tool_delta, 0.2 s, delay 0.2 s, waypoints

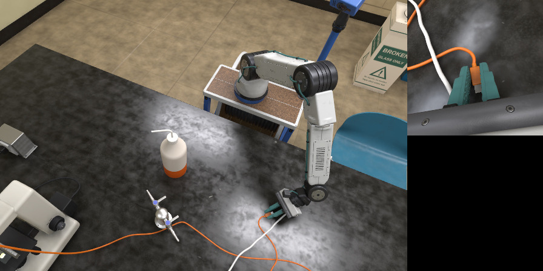R 325 1133 358, -70 67 -25, -34 0 94, 16. Camera 1910, 3 83 55, 100 -4 0

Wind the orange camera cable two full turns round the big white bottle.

R507497498510503488484
